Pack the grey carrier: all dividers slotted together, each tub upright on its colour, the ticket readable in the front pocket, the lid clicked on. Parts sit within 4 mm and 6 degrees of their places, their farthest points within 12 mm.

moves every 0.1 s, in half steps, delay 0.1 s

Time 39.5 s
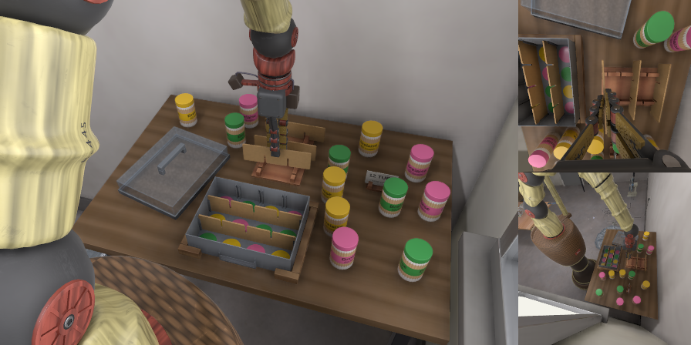C546 R501665424500600500521500598002e480509368

R499486461500462500500
R499488461498462501500
R499492461498462501500
R499494461500462500500
R499496461500462500500
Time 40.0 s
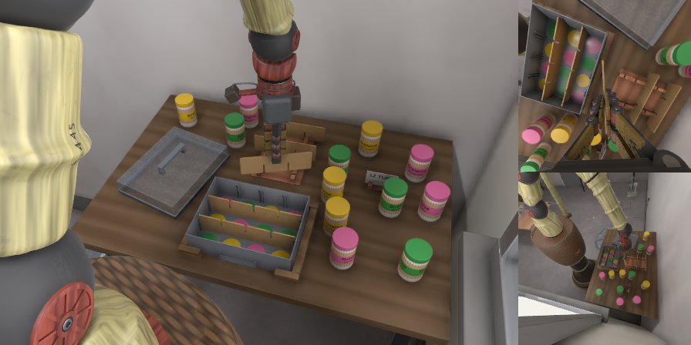C546 R501662415500600500487500599002e481503363

R498496459499462498500
R499496461499462498500
R499496461500462500500
R499496461498462501500
R499496461498462501500
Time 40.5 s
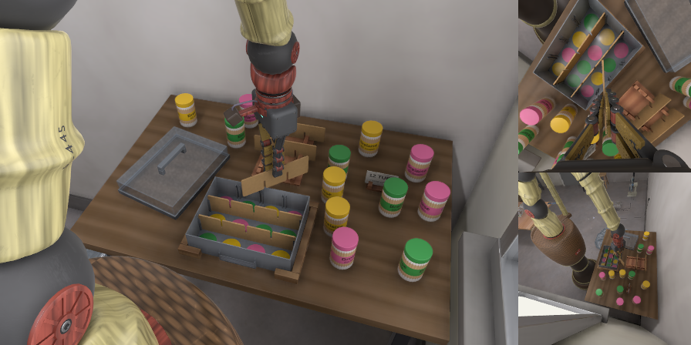C546 R500662405500600500454500589002e481500359

R499498461500460500500
R499496461500462500500
R498498459500462500500
R499496461500462500500
R499498461500462500500
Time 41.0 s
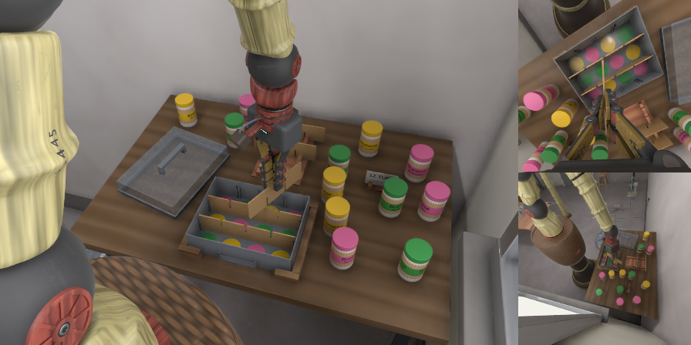C546 R500662396500600500426500567002e482497355

R498496462499462498500
R499496463499462498500
R500496465500466500500
R501498471500474500500
R500498481500482500500
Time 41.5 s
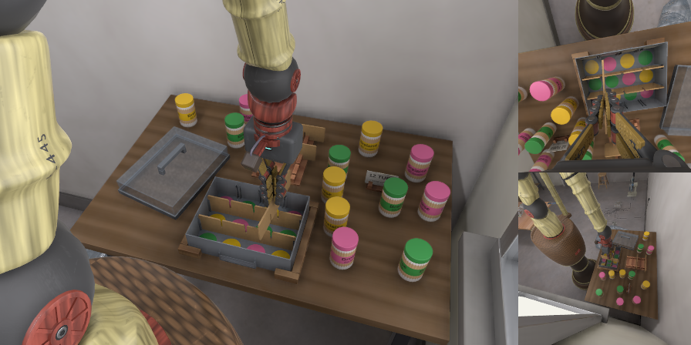C546 R499662386500600500408500538002e482495351

R498498489
hold
R501496497500500500500
hold
R501498497
R498502497500498500500
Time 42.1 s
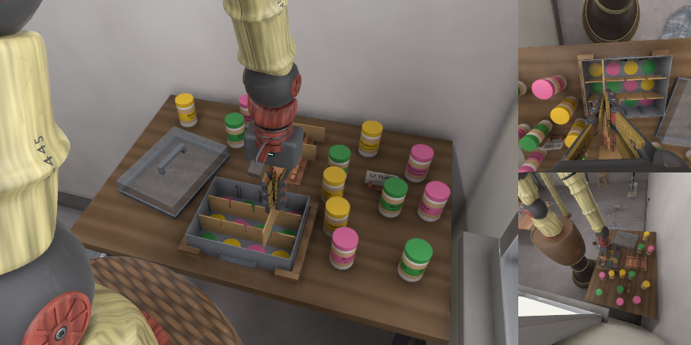C546 R499662384500600500405500531002e483495350

R498508497
R499512498
R499514498
R501518497
R500522496
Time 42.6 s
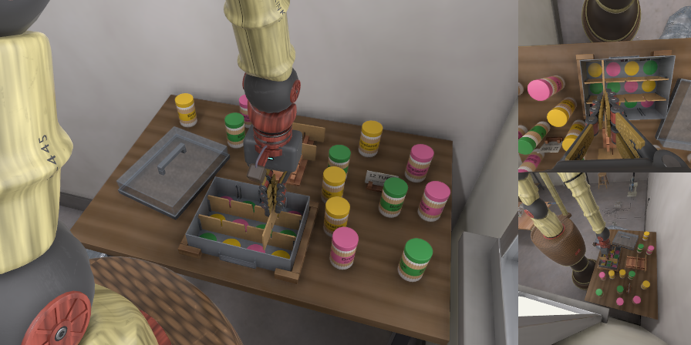C546 R499665384500600499405500530002e483497352

R501524497
R501526497
R500530496
R500532496
R501530497
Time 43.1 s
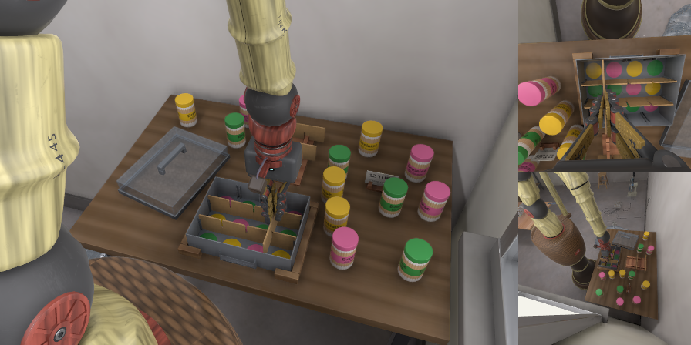C546 R499672384500600500404500530002e485502355

R500528496
R500522496
R498514497
R499506498
R501504497
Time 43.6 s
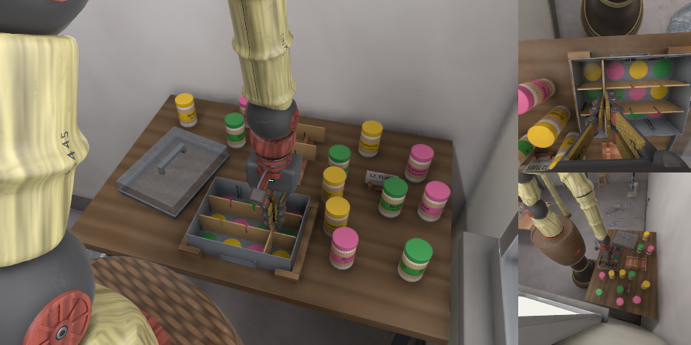C546 R499678384500600499405500530002e487508359

hold
hold
R501500497
R501498497503500501510
R501496497503500501508
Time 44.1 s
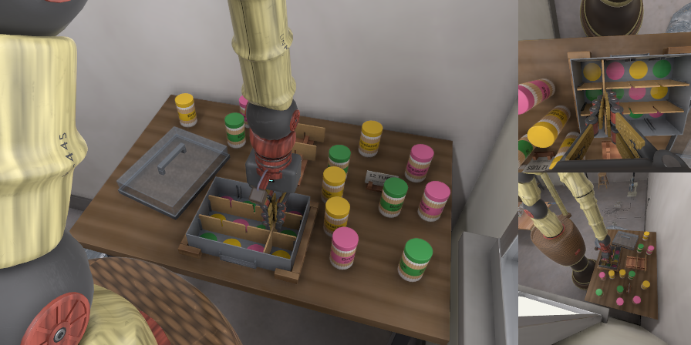C546 R499678384500600499405500530002e487508359

R501496497500500500500
hold
R499498498
hold
R501494497
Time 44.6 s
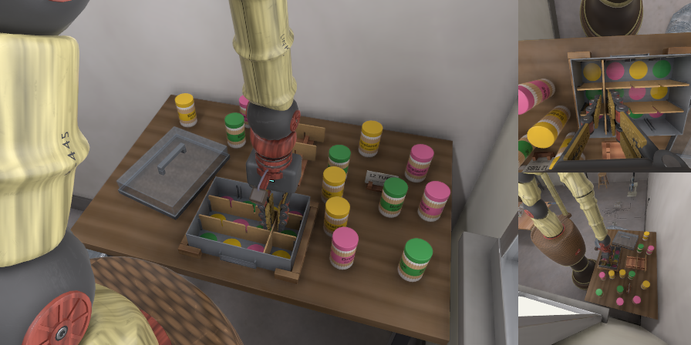C546 R499678384500600499404500530014e487508359

R501478497
R501464497
R500456500502498499500
R500458504500494500500
R503468517500486500500
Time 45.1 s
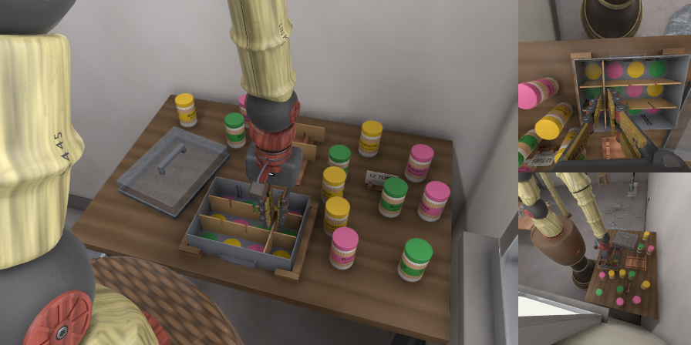C546 R499672384500600500404500529014e485503356

R506478529500478500500
R506488541500470500500
R509492549500464500508
R507496550500462500500
R506498548500462500500
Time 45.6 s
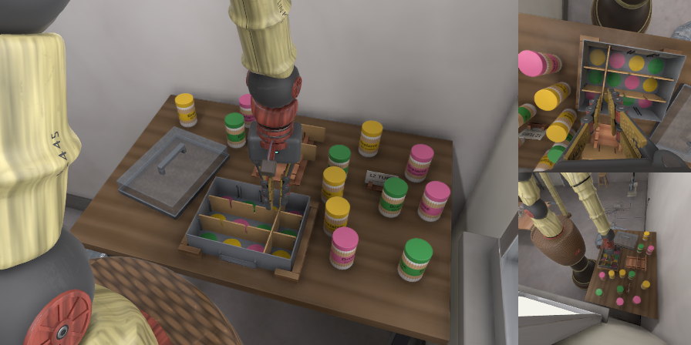C546 R500667393500600500400500508014e484501356

R507496550500462500500
R509496549500462500500
R509496549501462502500
R509496549503462501500
R507496550502462499500
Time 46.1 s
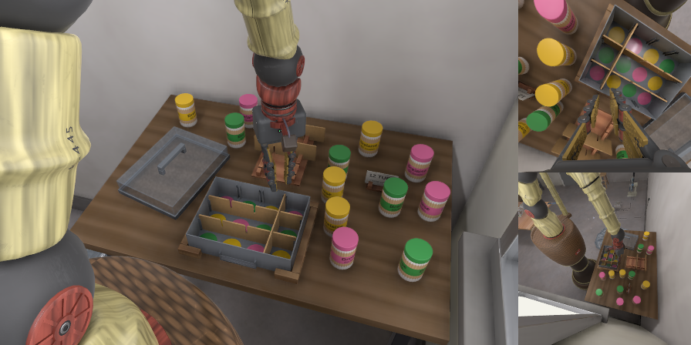C546 R502668406500600499404499473022e483505362

R506498548502462499500
R507496550502462499500
R509496549500462500500
R509496549500462500500
R507496550500462500500
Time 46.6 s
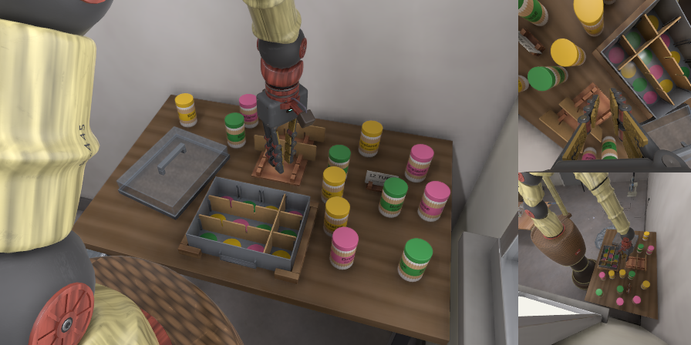C546 R504668420500600499419500441022e483510367

R506496548502462499500
R507496550503462501500
R509496549503462501500
R509496549500462500500
R506496548502464499500
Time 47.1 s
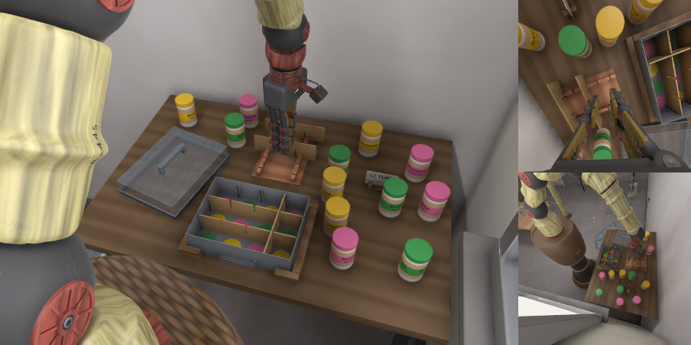C546 R506668434500600499444499417022e483516372

R506496544502466499500
R505496532502474499500
R505494520500482500500
R502496508
hold
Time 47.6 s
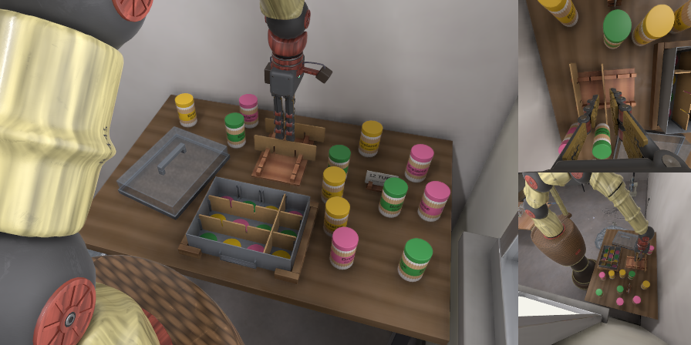C546 R508668444500600499469499405022e483521376

R501498497503500501500
hold
hold
R495508496500500500500
R490522495
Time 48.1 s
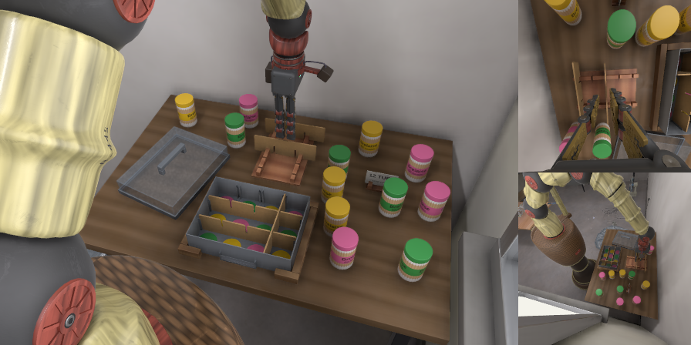C546 R508668445500600500470500405022e484522376

R490534495
R495534496500500500478
R498528497
R500518496
R501506497
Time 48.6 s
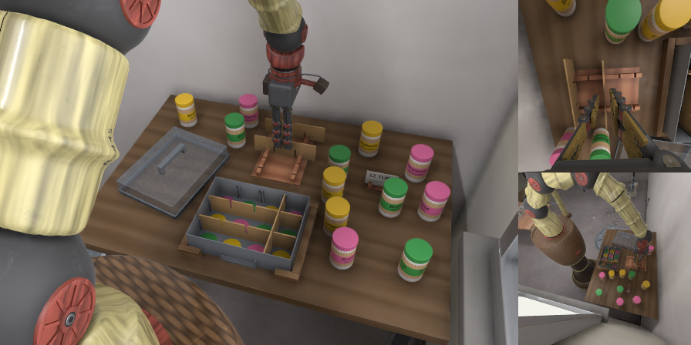C546 R506676445500600499470499405022e483527379

hold
hold
hold
hold
hold
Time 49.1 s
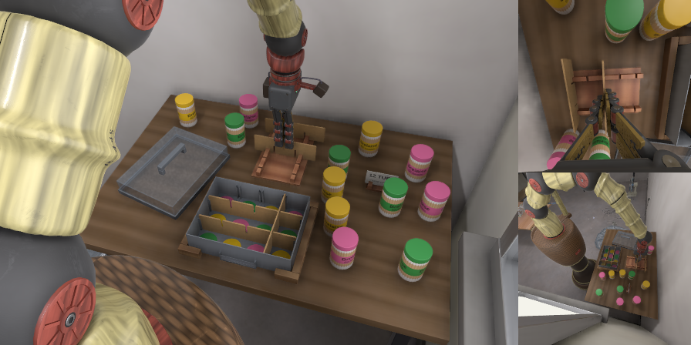C546 R507677444500600500470499405002e484528379

R501478497
R500460496
R500448496500502500500
R496452490500504500500
R494458483500512500500
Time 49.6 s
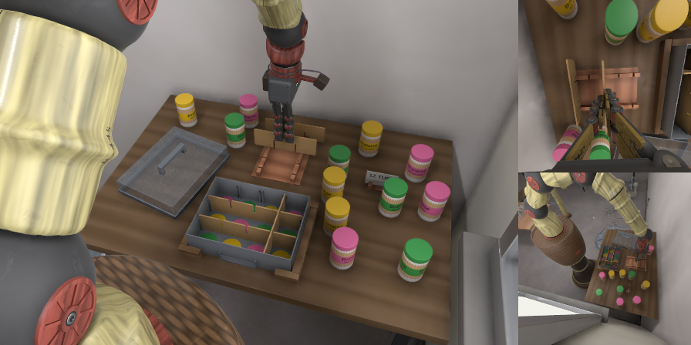C546 R506671444500600500469500405002e483524377

R491466470500522500500
R487474459500532500500
R484480451500536500500
R483484449500538500500
R483486449498538501500
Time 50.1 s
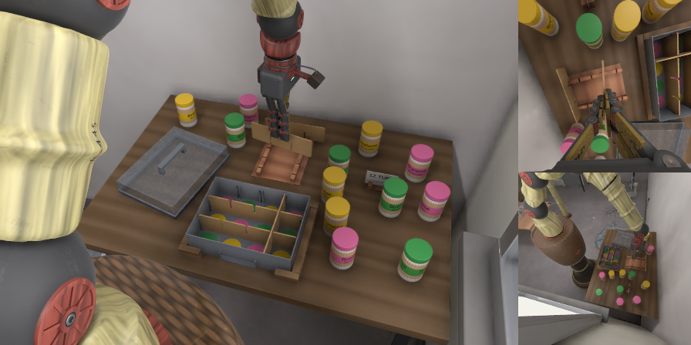C546 R504664437500600500450501414002e481514372

R482490452498538501500
R483492449498540501500
R483494449500540500500
R483492449500538500500
R483494449498538501500
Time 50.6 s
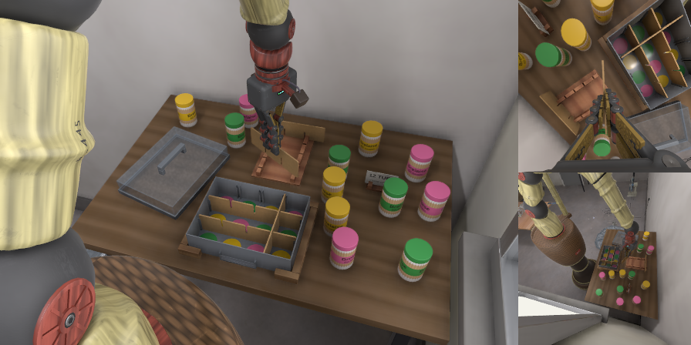C546 R499662424500600500422500437002e479506366

R484494451500538500500
R484496451500538500500
R482498448498538501500
R483496449499538503500
R483496449501538502500
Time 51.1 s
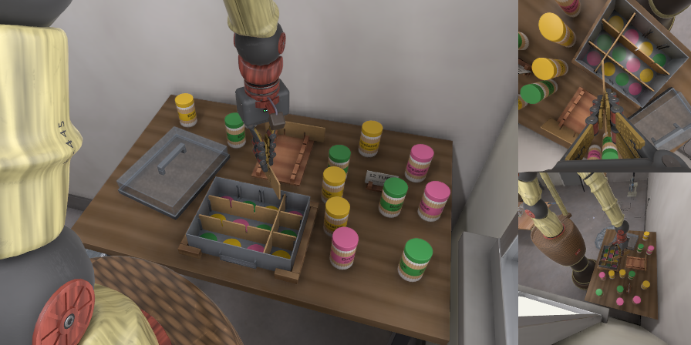C546 R495662411500600500405500468002e477501361

R483496449500538500500
R484496451500538500500
R483498449498538501500
R484498451498538501500
R485496453500538500500
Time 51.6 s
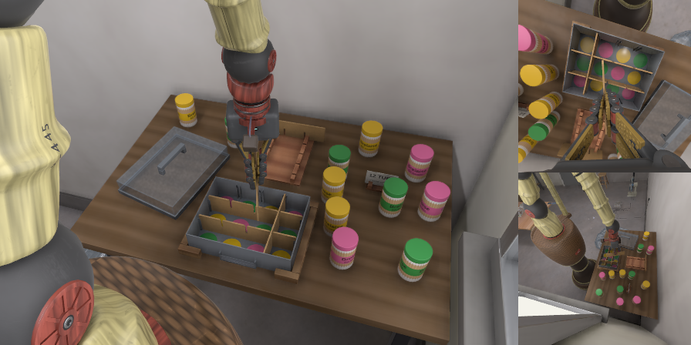C546 R490661399500600500400500502002e475497356

R484496456500534500500
R487496463500526500500
R492498475500518500500
R497498488
hold
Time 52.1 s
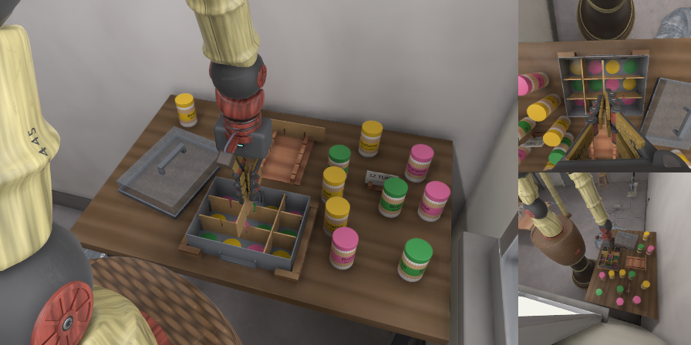C546 R486661389500600500404500529002e474495353

R501496497
hold
R500498496
R499504491
R500510488
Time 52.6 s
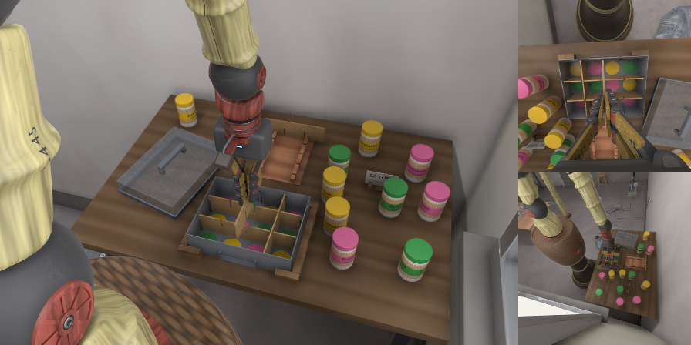C546 R486662389500600500405500530002e474494353

R501514490
R501514494
R501518497
R501522497
R499526498
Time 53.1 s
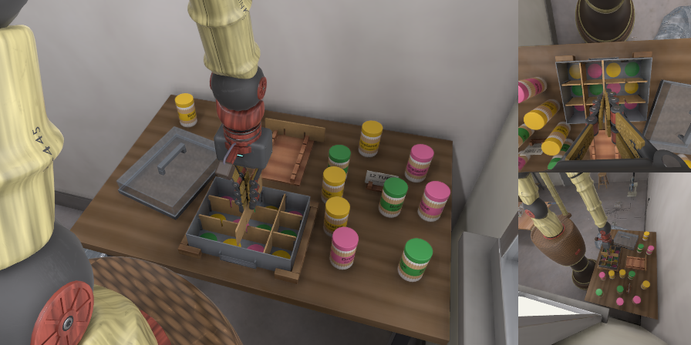C546 R486666387500600500405500530002e475498355

R501526497
R501530497
R500530496
R500528496
R500526496
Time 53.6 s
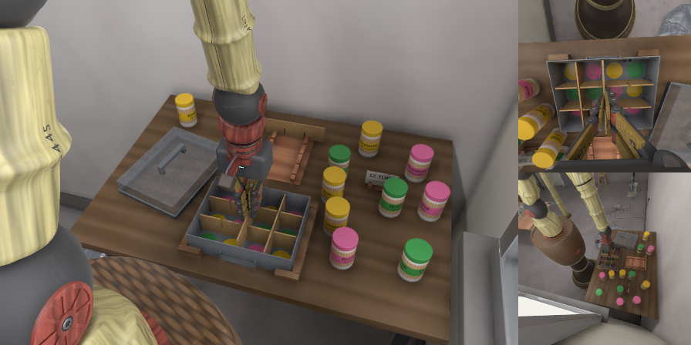C546 R486673388500600500405500530002e477504359

R501522497
R501516497
hold
R501506497
hold
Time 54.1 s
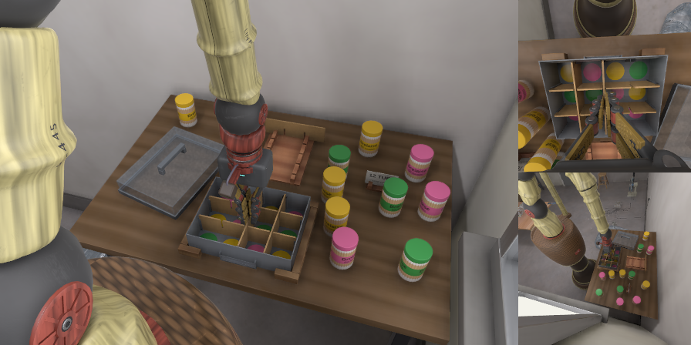C546 R486678387500600500405500530002e477508361

hold
R501500497
R501496497500500500510
R501496497500500500508
hold
hold
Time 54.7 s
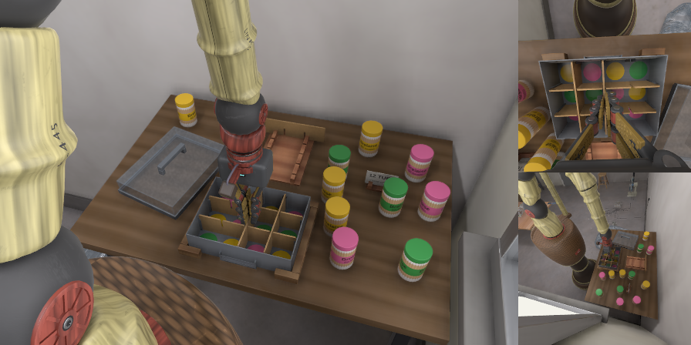C546 R486678387500600500405500530002e477507361

hold
hold
R499494498
R499480498
R501464497
